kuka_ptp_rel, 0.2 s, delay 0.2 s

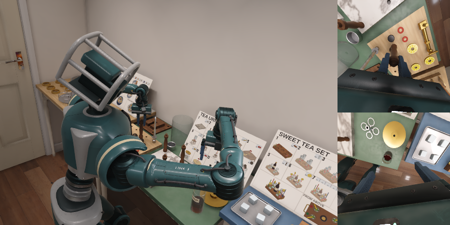R joints 105 52 -90 105 102 -99 12, 439 -233 285, 0 0 -100, 67 -74 0, 110. L joints 87 76 -86 121 -91 91 -78, 372 331 179, 0 1 -100, -84 54 0, 23. Torso joints 353. Base. Camera -192 -808 907, 49 74 -45, 85 -52 7

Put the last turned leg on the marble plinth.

R: PTP_REL {A1 0.12, A2 -0.04, A3 0.05, A4 -0.07, A5 0.10, A6 -0.13, A7 0.00}
L: PTP_REL {A1 0.42, A2 -6.90, A3 -0.67, A4 2.72, A5 -0.24, A6 0.20, A7 9.61}
L: GRIP(1.0)
SET_torso({t1 -1.1})
